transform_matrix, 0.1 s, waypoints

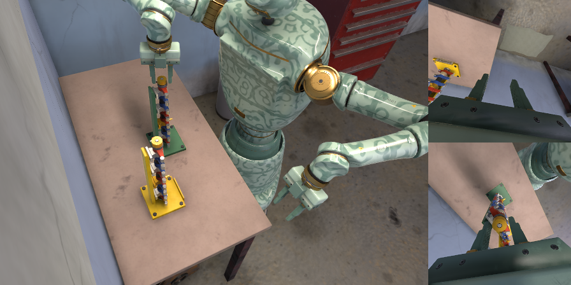R 436 -119 334, 1 1 -100, -81 59 0, 39. L 405 400 206, 42 -9 -90, 21 98 0, 48. Base. Camera 869 511 1018, -46 -40 -80, -74 67 8
right matrix: -0.588 -0.809 0.006 0.436 -0.809 0.588 0.007 -0.119 -0.009 0.000 -1.000 0.334; gripper: 0.039
left matrix: -0.881 0.209 0.424 0.405 0.186 0.978 -0.094 0.400 -0.434 -0.004 -0.901 0.206; gripper: 0.048
base: 0.000 0.000 0.000

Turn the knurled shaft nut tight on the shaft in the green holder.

right matrix: -0.359 -0.934 0.004 0.435 -0.933 0.359 0.009 -0.118 -0.010 0.000 -1.000 0.333
left matrix: -0.879 0.209 0.429 0.405 0.186 0.978 -0.094 0.400 -0.439 -0.003 -0.899 0.206
